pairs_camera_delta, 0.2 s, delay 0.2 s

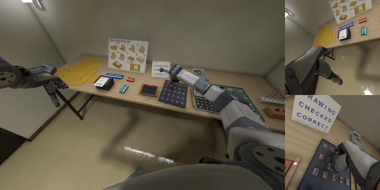R 251 -90 825, 0 69 73, 47 -64 61, 18, tips 15 24 125, 15 70 125, 6 43 74, -10 40 66, -21 39 60. L -374 -2 438, 0 69 73, 26 70 -66, 96, tips 15 12 123, 21 -106 124, 4 -106 125, -13 -107 122, -28 -104 102. Base. Camera 573, 0 -69 -73

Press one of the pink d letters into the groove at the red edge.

R: position x=+1 y=+11 z=+12 grip=-12 thumb thumb_x=+0 thumb_y=+8 thumb_z=+0 index index_x=+0 index_y=-9 index_z=+0 middle middle_x=+0 middle_y=+0 middle_z=+0 little little_x=+0 little_y=+0 little_z=+0 | base forward=+0 left=+0 turn_left=+0.0
